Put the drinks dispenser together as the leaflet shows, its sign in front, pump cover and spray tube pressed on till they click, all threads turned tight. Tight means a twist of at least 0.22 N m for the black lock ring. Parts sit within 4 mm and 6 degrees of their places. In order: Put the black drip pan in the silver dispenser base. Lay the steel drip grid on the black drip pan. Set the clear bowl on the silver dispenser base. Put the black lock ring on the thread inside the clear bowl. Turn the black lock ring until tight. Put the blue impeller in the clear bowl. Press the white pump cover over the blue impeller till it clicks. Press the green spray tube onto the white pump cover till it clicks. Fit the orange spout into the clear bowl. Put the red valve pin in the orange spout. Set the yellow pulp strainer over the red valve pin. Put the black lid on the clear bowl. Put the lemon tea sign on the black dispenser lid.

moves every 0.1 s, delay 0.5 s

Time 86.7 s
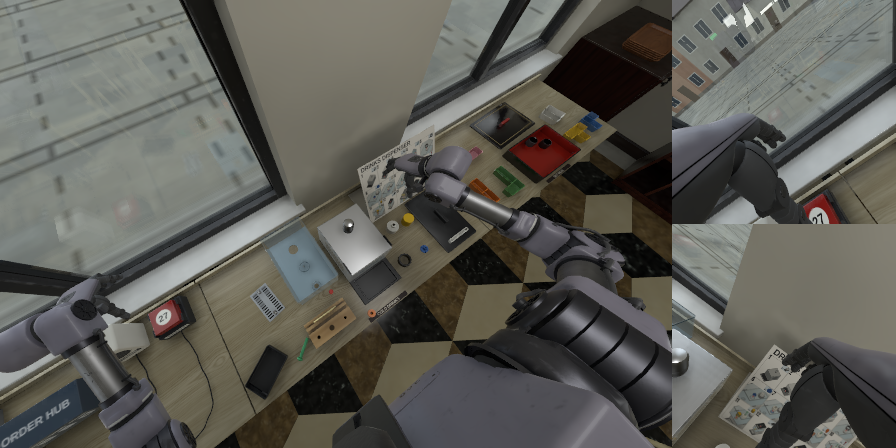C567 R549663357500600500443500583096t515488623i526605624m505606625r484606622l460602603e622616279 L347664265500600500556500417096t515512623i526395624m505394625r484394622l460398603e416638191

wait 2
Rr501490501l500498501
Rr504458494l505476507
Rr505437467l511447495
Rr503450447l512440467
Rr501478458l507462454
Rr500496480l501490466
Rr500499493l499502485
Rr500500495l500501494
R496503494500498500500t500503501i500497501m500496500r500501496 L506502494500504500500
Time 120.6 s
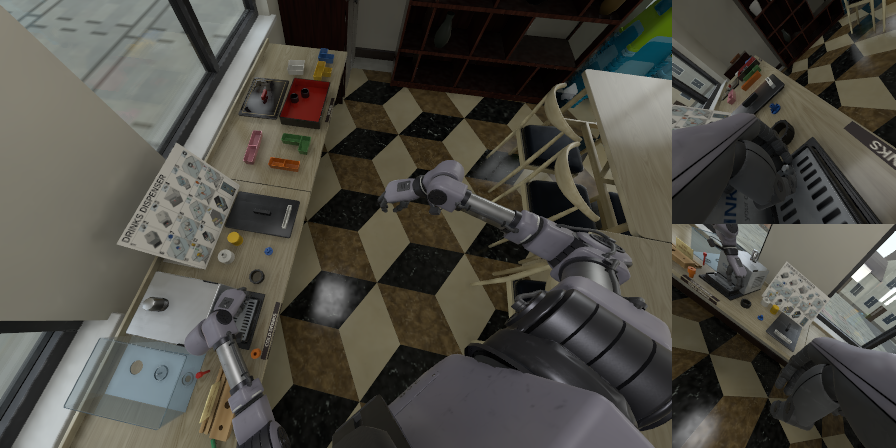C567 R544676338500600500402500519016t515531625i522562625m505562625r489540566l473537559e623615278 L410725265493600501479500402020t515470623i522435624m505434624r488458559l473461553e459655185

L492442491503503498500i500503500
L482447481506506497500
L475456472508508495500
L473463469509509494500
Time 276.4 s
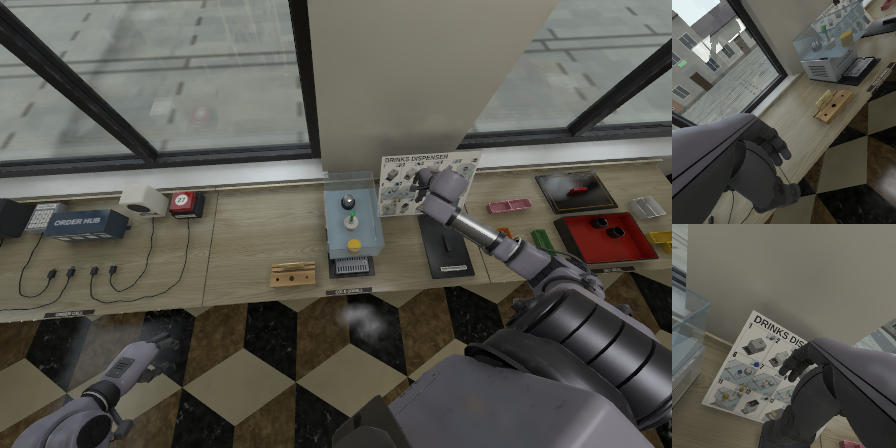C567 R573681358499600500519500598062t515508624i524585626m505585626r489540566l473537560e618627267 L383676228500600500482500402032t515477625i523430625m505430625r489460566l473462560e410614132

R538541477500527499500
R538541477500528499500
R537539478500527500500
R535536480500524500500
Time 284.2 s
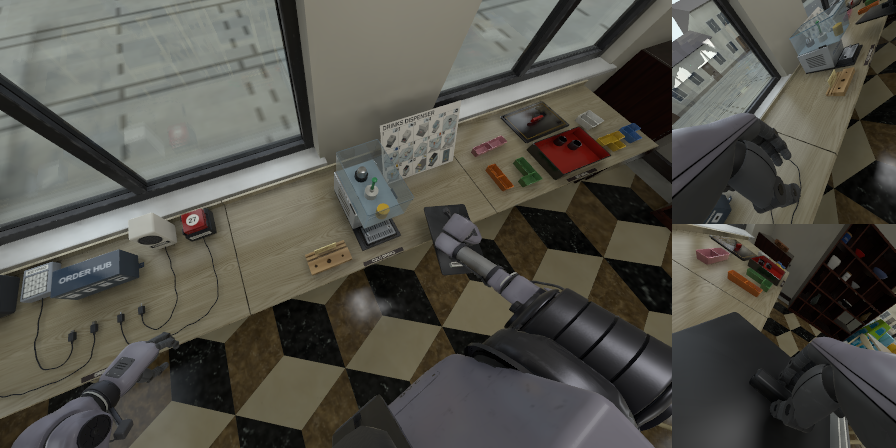C567 R622720328500600500598500518012t515531624i521558626m505557625r488543556l472540551e617634255 L383676228500600500482500402032t515477625i523430625m505430625r489460566l473462560e415614132

B507542475
B506535479
B504528483
B503520489
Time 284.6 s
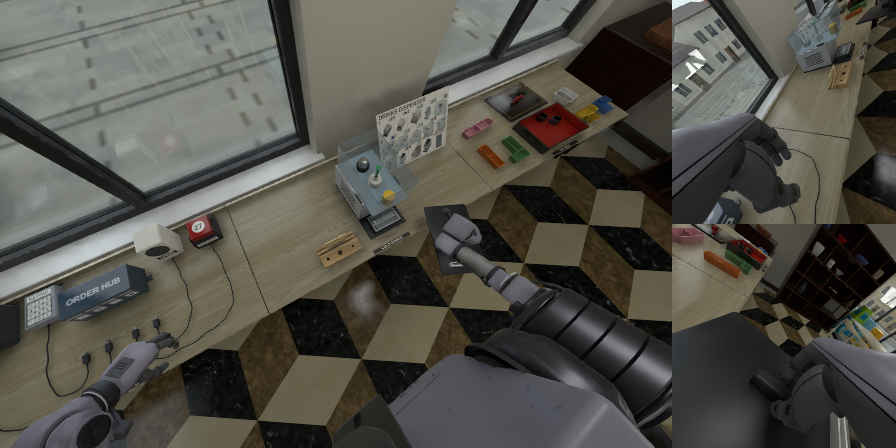C567 R622720328500600500598500518012t515531624i521558626m505557625r488543556l472540551e617634255 L383676228499600500482500402032t515477625i523430625m505430625r489460566l473462560e414614132

B502512493
hold
hold
hold
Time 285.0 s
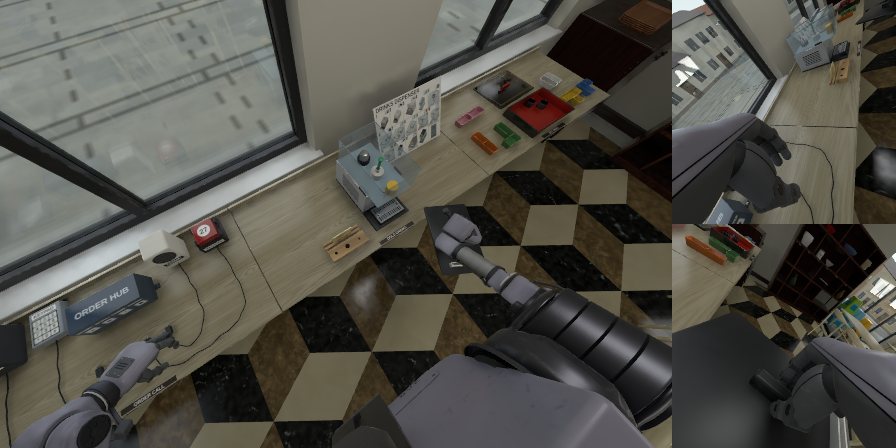C567 R622721328500600500598500518012t515531624i521558626m505557625r488543556l472540551e616634253 L383676228499600500482500402032t515477625i523430625m505430625r489460566l473462560e412614132

hold
hold
hold
R500487514500499500500t505532486i499482493m500484491
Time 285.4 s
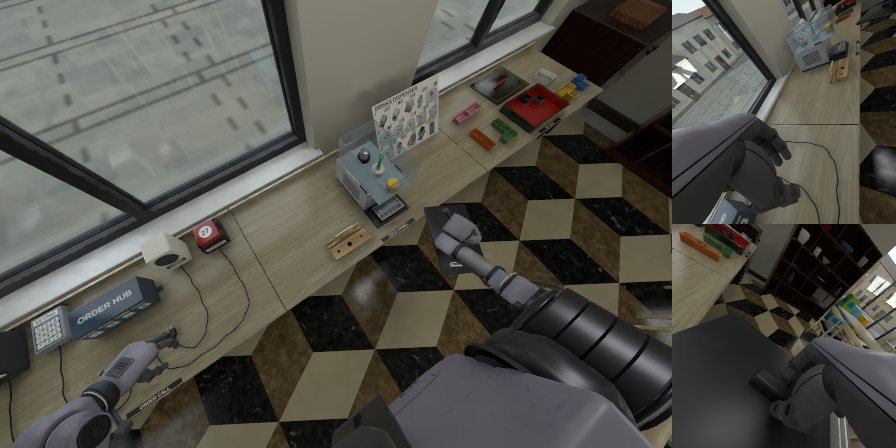C567 R622721328500600500598500518012t515531624i521558626m505557625r488543556l472540551e614634252 L383676228500600500482500402032t515477625i523430625m505430625r489460566l473462560e410614132

R499476529500497500500
R499467541500496500500
R499465542500496500500
R498463544500495500500
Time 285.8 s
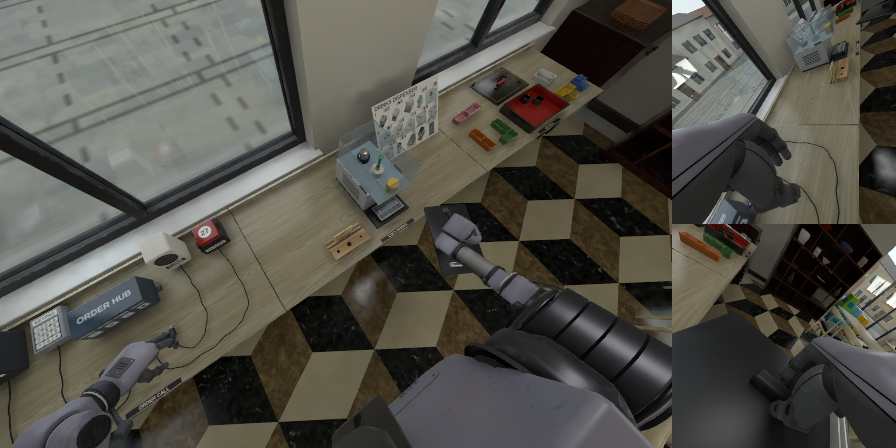C567 R622721328500600500598500518012t515531624i521558626m505557625r488543556l472540551e615634252 L383676228499600500482500402032t515477625i523430625m505430625r489460566l473462560e410614132

R498462545500495500500
R499463544500495500500
R499463544501495499500
R499463545501495499500
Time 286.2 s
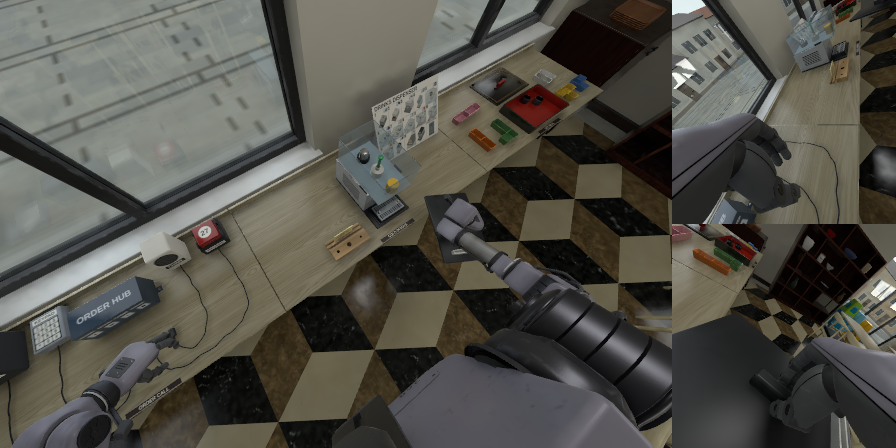C567 R621710340500600500598500522012t516531624i521558626m505557625r488543556l472540551e616631259 L383676228500600500482500402032t515477625i523430625m505430625r489460566l473462560e410614132

R498462545501496500500
R498462544500496500500
R498463544500495499500
R496464543501495499500
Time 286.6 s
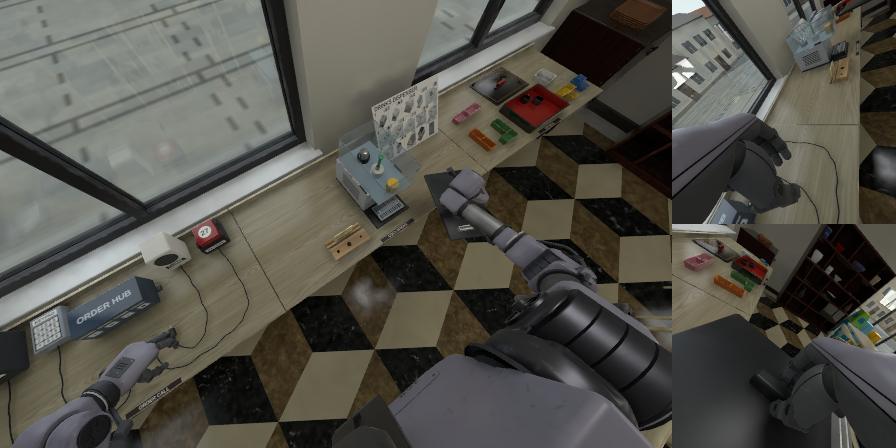C567 R621695359500600500596500529012t516531624i521558626m505557625r488543556l472540551e616626272 L383676228499600500482500402032t515477625i523430625m505430625r489460566l473462560e410614132

R491466542501495500500
R476472533501494500500
R459480523501493499500
R449490511500493499500
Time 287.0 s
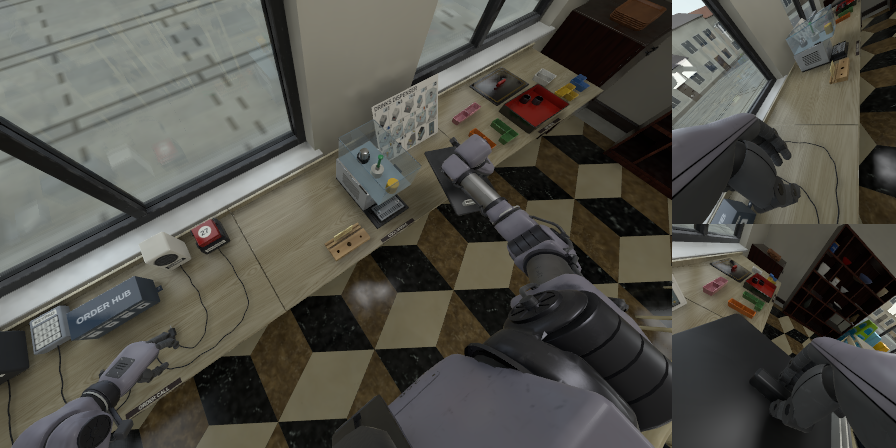C567 R620679379501600500593499536012t516531624i521558626m505557625r488543556l472540551e610624286 L383676228499600500482500402032t515477625i523430625m505430625r489460566l473462560e410614132

R445495506500494500500
R445496504501494500500
R444496503501494500500
R444496503500494500500
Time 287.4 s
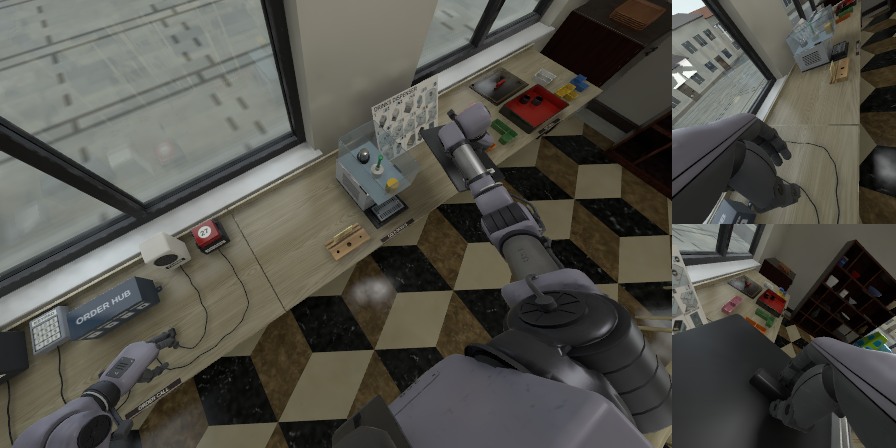C567 R613666394501600501590499543012t516531624i521558626m505557625r488543556l472540551e596622299 L383676228499600500482500402032t515477625i523430625m505430625r489460566l473462560e410614132

R444496503500493500500
R447497503500494500500
R449497503500494501500
R459497503500495501500
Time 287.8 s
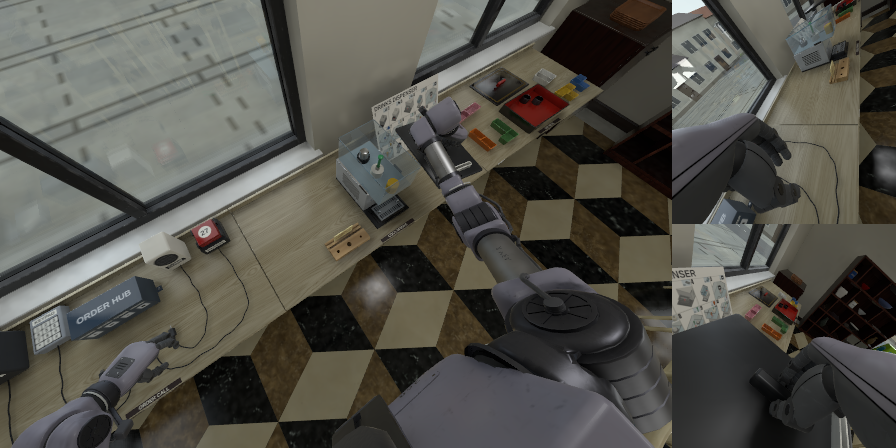C567 R590664397501600502586498552012t516531624i521558626m505557625r488543556l472540551e582627302 L383676228499600500482500402032t515477625i523430625m505430625r489460566l473462560e410614132

R470498502500496500500
R482504501
R490509501
R496507501
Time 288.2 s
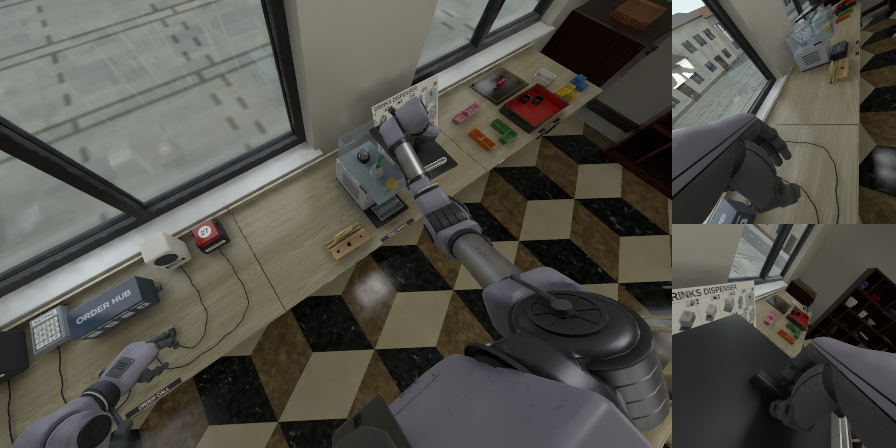C567 R566663398502600501581498559012t516531624i521558626m505557625r488543556l472540551e565630303 L383676228499600500482500402032t515477625i523430625m505430625r489460566l473462560e410614132

hold
hold
hold
R492501503500499501500
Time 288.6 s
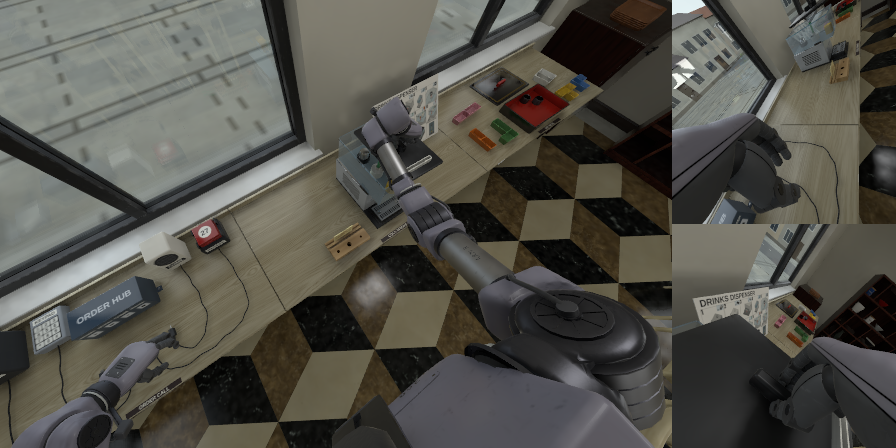C567 R554664399501600501578498563012t516531624i521558626m505557625r488543556l472540551e554630304 L383676228499600500482500402032t515477625i523430625m505430625r489460566l473462560e410614132

R484502505501498501500
R478502506502498501500
R479503506502498500500
R479505506501498500500
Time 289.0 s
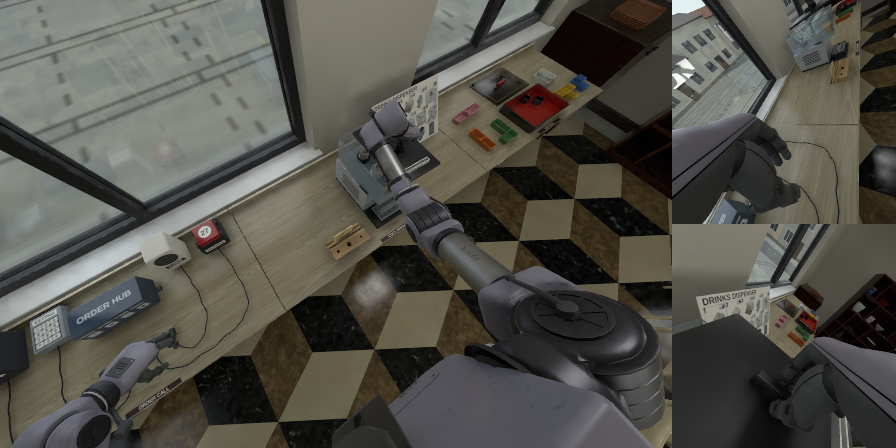C567 R554665399501600501578498563012t516531624i521558626m505557625r488543556l472540551e553630304 L383676228499600500482500402032t515477625i523430625m505430625r489460566l473462560e410614132

R482506505501498501500t503532486
R489508504
R496509502
hold
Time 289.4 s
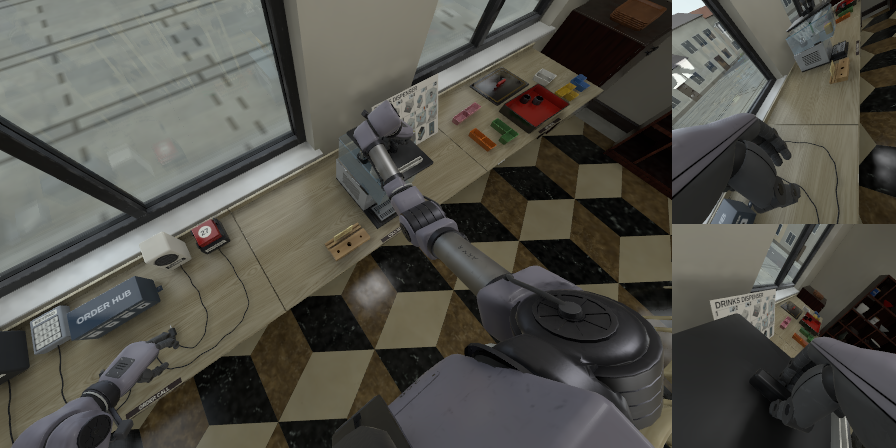C567 R547666401500600503576498565012t516531624i521558626m505557625r488543556l472540551e549629304 L383676228499600500482500402032t515477625i523430625m505430625r489460566l473462560e410614132

R500501500
hold
hold
hold
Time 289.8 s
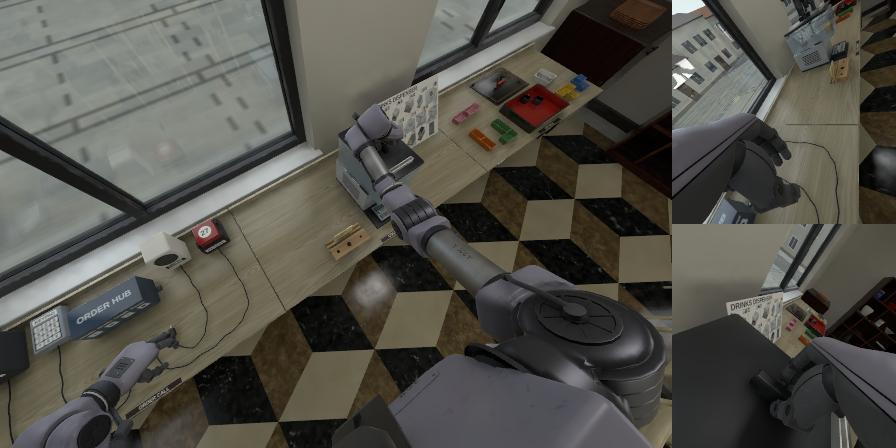C567 R541670403499600504575498566012t515531624i521558626m505557625r488543556l472540551e544627305 L383676228499600500482500402032t515477625i523430625m505430625r489460566l473462560e410614132

hold
R500498501
hold
hold
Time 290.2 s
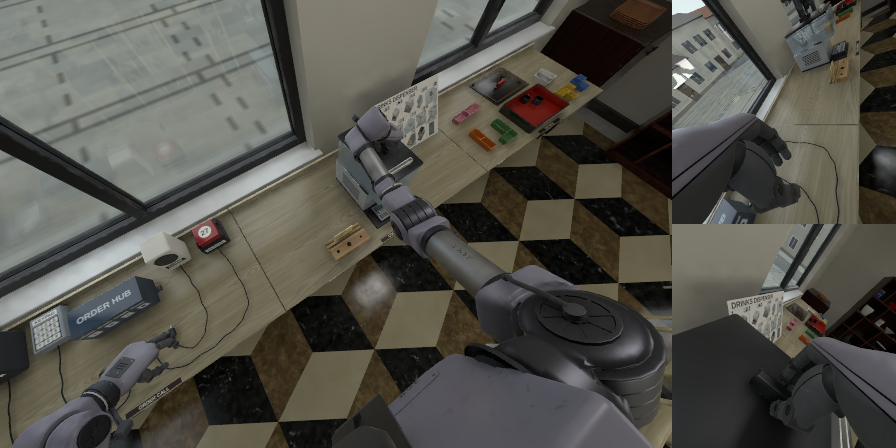C567 R541671403499600504575498566012t515531624i521558626m505557625r488543556l472540551e543627305 L383676228499600500482500402032t515477625i523430625m505430625r489460566l473462560e410614132

hold
hold
R500499500500502499500
R499499500500503499500
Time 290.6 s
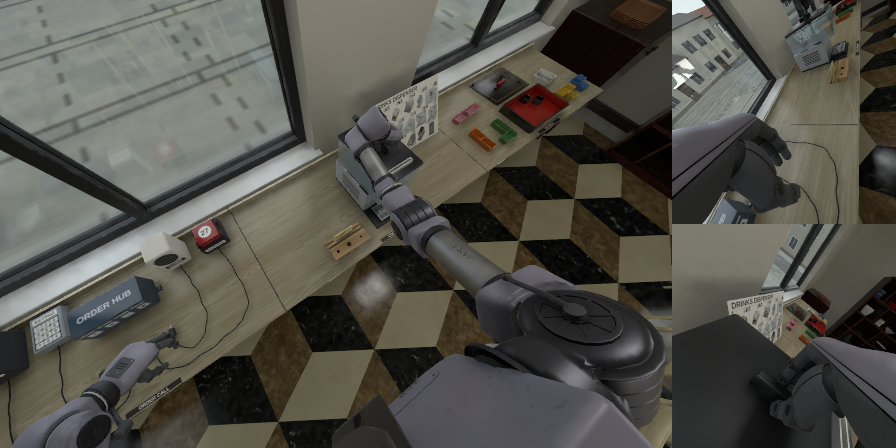C567 R541671403499600504575498566012t515531624i521558626m505557625r488543556l472540551e543627305 L383676228499600500482500402032t515477625i523430625m505430625r489460566l473462560e410614132

R499501501500502499500
R500503501
R500504500
R500503500
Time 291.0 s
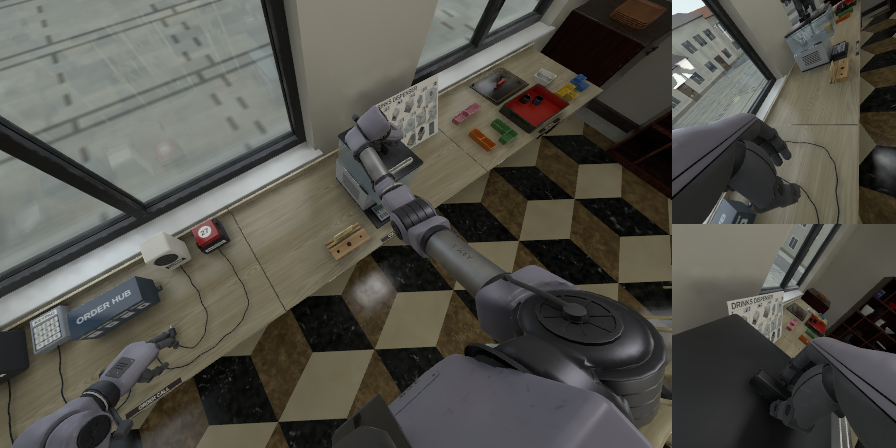C567 R541671403500600504575498566012t515531624i521558626m505557625r488543556l472540551e543627305 L383676228499600500482500402032t515477625i523430625m505430625r489460566l473462560e410614132

R500503500
R500503500
hold
hold
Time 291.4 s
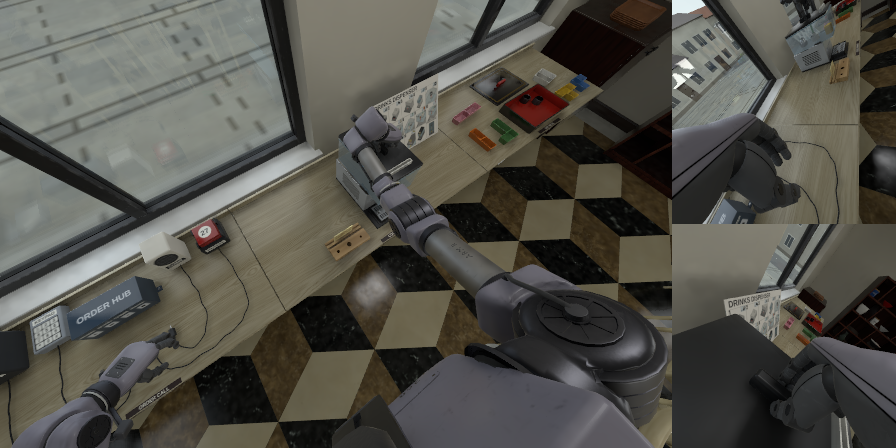C567 R541672403501600504577497564012t515531624i521558626m505557625r488543556l472540551e542626305 L383676228499600500482500402032t515477625i523430625m505430625r489460566l473462560e410614132

hold
Rt502517495i499490497m500492496
Rt499500500i500499500m500499500
Rt500499500i500501500m500501500
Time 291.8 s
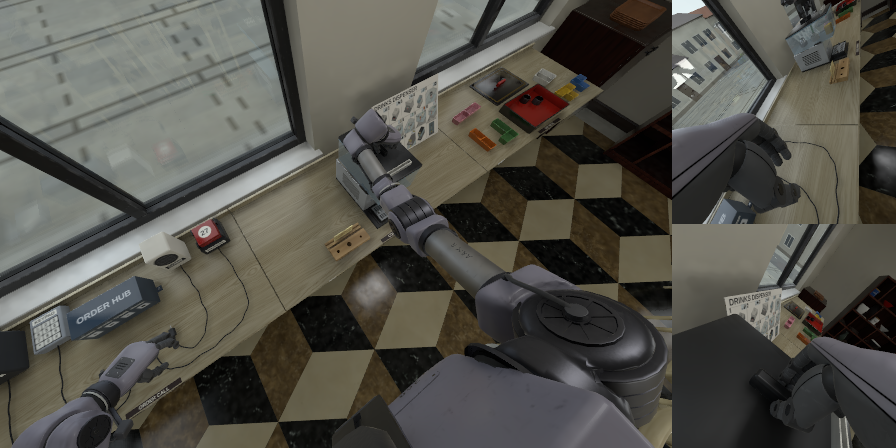C567 R541674403501600504577497564012t515531624i521558626m505557625r488543556l472540551e542626305 L383676228499600500482500402032t515477625i523430625m505430625r489460566l473462560e410614132

hold
Rt500500499i500501499m500501499
R500500500i500501500
Rt500496500i500505500m500505500
R500498500t500493500i501509500m500509501r500498505l500499504
R500487500t500495500i501508499r500499505l501498505
R499473498500499500500t500499500m500505500r500499505l501498506
R496460493500495500500t500502500i500501500r500499505l500499504
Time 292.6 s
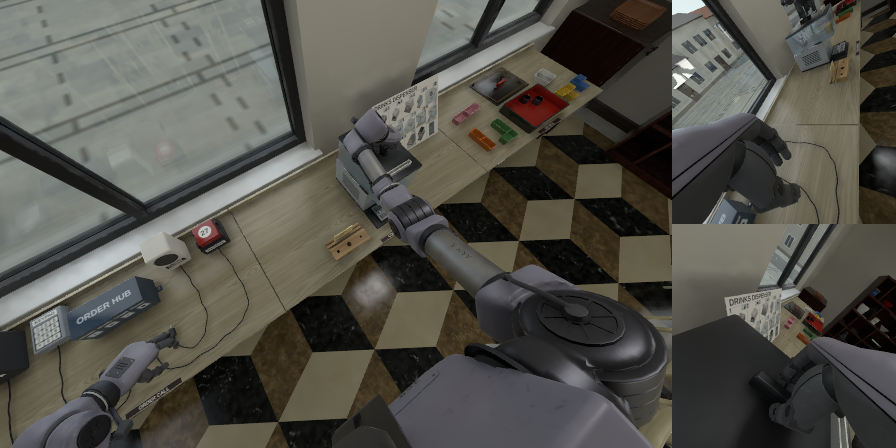C567 R541673403501600504577497564017t515528624i522560626m505559625r488543556l472540551e542626305 L383676228499600500482500402032t515477625i523430625m505430625r489460566l473462560e410614132

R492455486499490500500m500501500r500499505l500500503
R485463473499481499500t500502500
R479477463499473499500
R475493456499469499500
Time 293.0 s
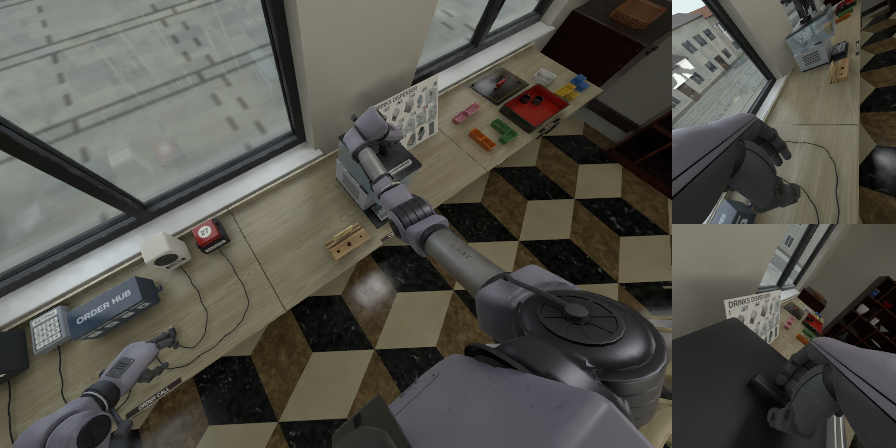C567 R540670403501600504576497564031t515522624i522569625m505567625r488541560l473538555e542626305 L383676228500600500482500402032t515477625i523430625m505430625r489460566l473462560e410614132

R474503456499469500500
R475514457498469500500
R475524457498469500500
R478535462499472500500
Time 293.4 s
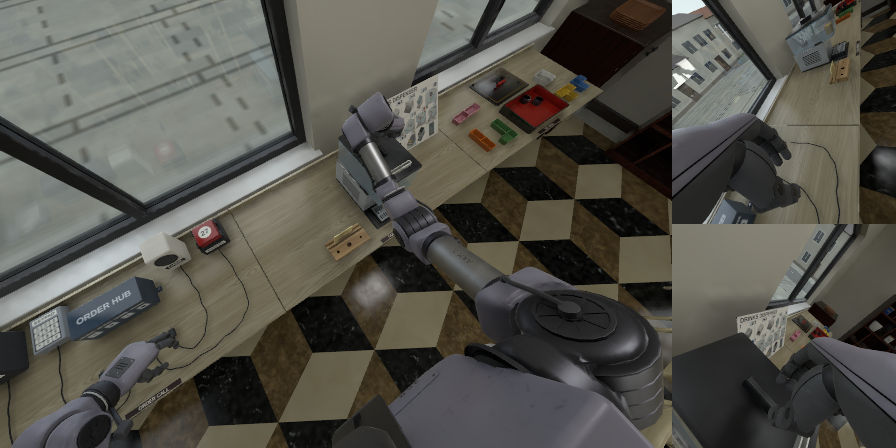C567 R536653395501600504562496579029t515525624i522569626m505568625r489540566l473538559e545631301 L383676228500600500482500402032t515477625i523430625m505430625r489460566l473462560e410614132

R479544466499475500500
R483549471499479500500
R485553474499481500500
R487555477499483500500
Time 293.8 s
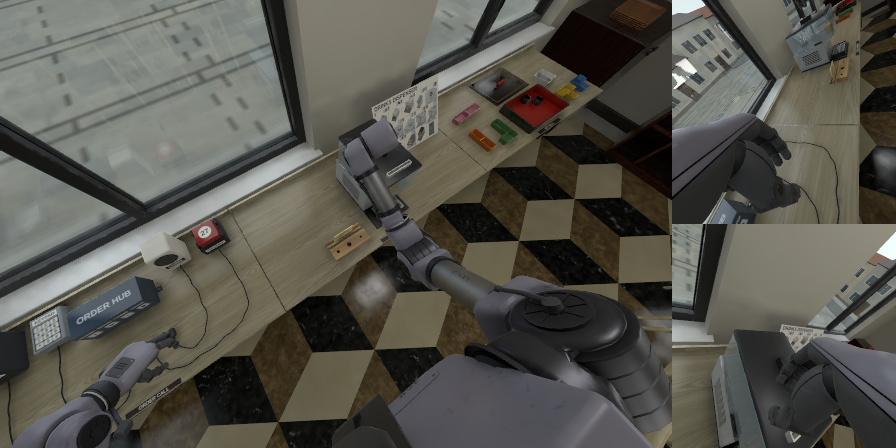C567 R525656376500600503520497598029t515525624i522569626m505569625r489540566l473538559e550643286 L383676228500600500482500402032t515477625i523430625m505430625r489460566l473462560e410614132

R487554478499484501500
R486554477499484501500
R487554477500484500500
R487553478500484500500
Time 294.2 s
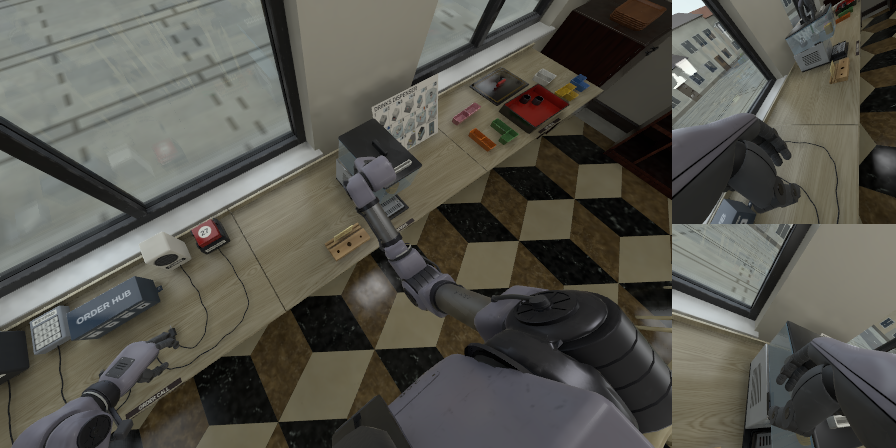C567 R517674362500600502485498599029t515525624i522569626m505569625r489540566l473538559e553651269 L383676228499600500482500402032t515477625i523430625m505430625r489460566l473462560e410614132

R487553478500484500500
R489548480500486501500
R490540483500489501500
R493531487500491500500
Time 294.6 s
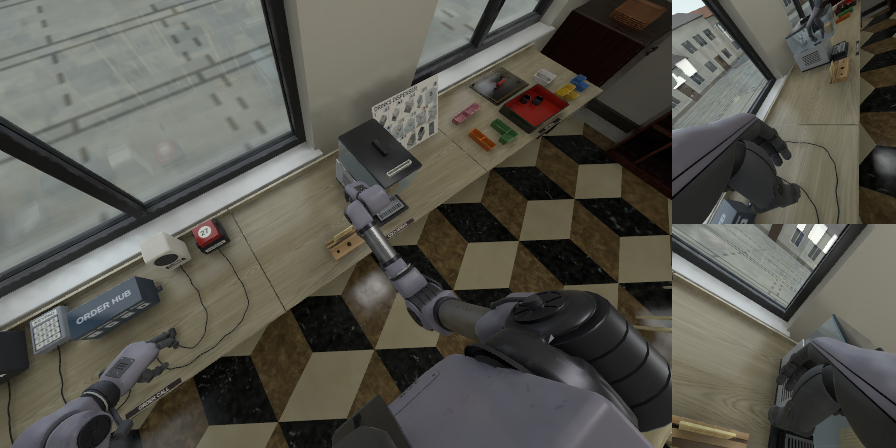C567 R511697353500600500462500592029t515525624i522569626m505569625r489540566l473538559e555654258 L383676228499600500482500402032t515477625i523430625m505430625r489460566l473462560e410614132

R494522491500493500500
R497512496
R499504499499499500500
hold
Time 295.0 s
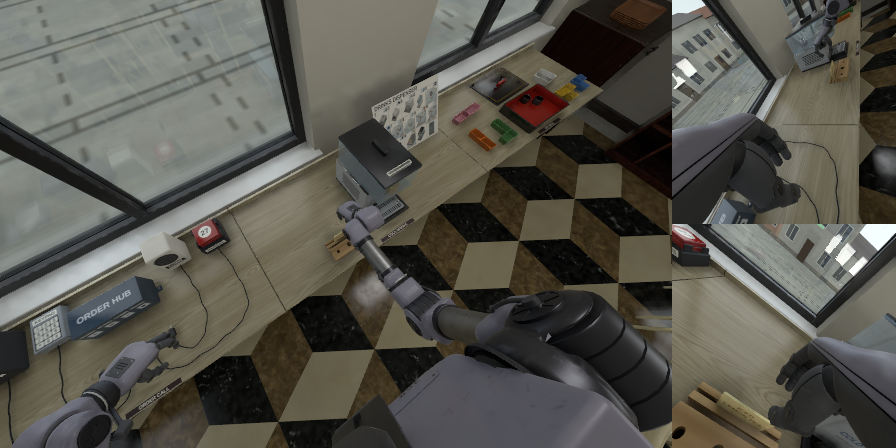C567 R506719344500600500443499582029t515525624i522569626m505569625r489540566l473538559e554655253 L383676228499600500482500402032t515477625i523430625m505430625r489460566l473462560e410614132

R500499500500500500500
R501501500t500501500i500497500m500498500
R502511500500501500500t500504500i499494500m500495500
R503520500t500504500i499494500m500495500
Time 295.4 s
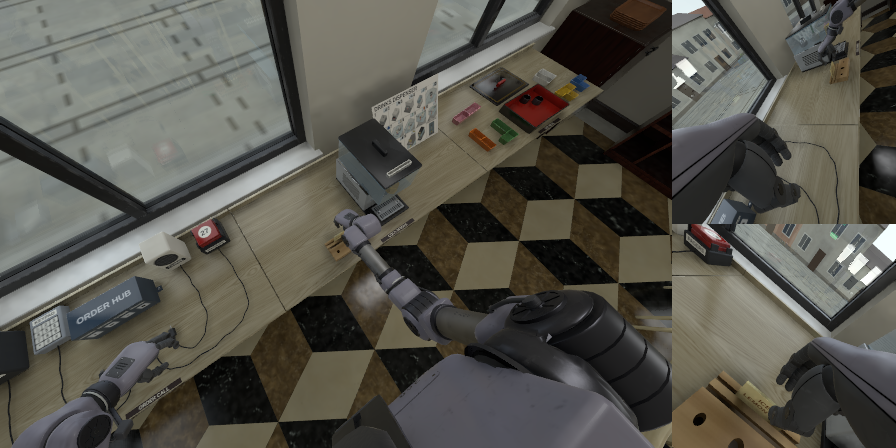C567 R504727340500600500436500577029t515525624i522569626m505569625r489540566l473538559e552654253 L383676228499600500482500402032t515477625i523430625m505430625r489460566l473462560e410614132

R503521499500501500500t500504500i499493499m500495500
R502516499t500504500i499493499m500495500
R500508500m500495500
Rt500504500i500496500m500495500
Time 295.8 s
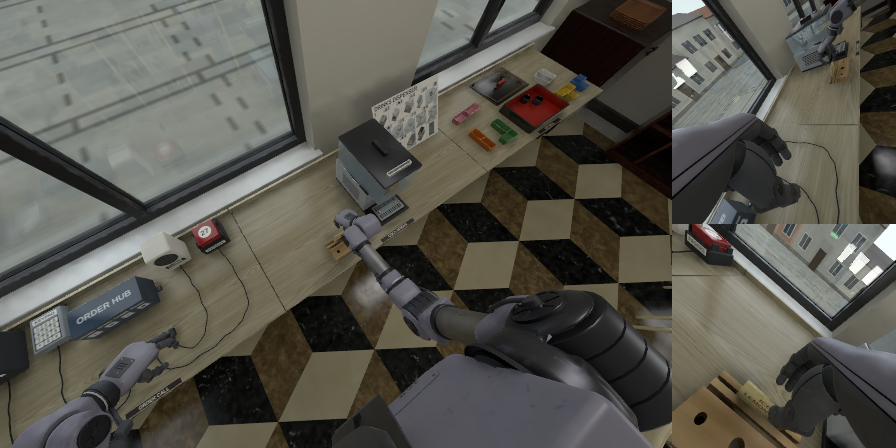C567 R504728340500600500436500577027t515526624i522567626m505567625r489540566l473538559e552654253 L383676228500600500482500402032t515477625i523430625m505430625r489460566l473462560e410614132

Rt500504500i500496500m500495500
Rt500504500i500496500m500495500
Rt500504500i500496500m500494500
Rt500504500i500496500m500495500
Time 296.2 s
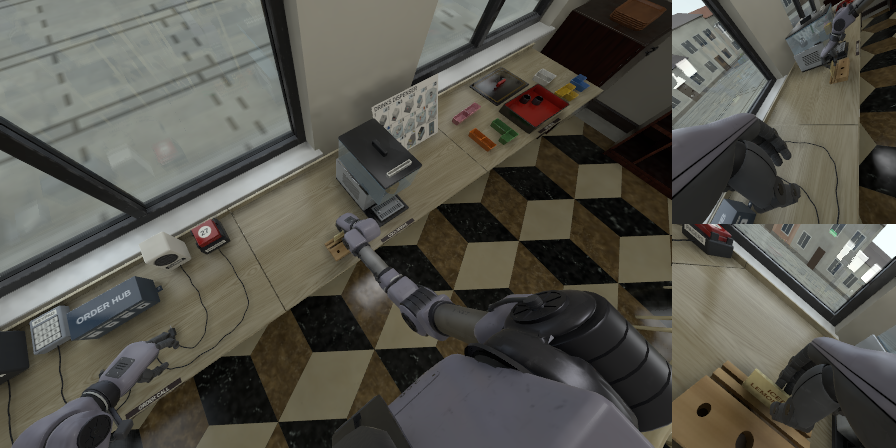C567 R505736340500600500437500578014t515531624i521558625m505561625r489540566l473538559e551654255 L383676228499600500482500402032t515477625i523430625m505430625r489460566l473462560e410614132

Rt500501500i500499500m500499500
Rt501507498i500497499m500498498r500500499
Rt501513495i500495497m500495496r500500497l500500497
Rt502517493i499492496m500493495
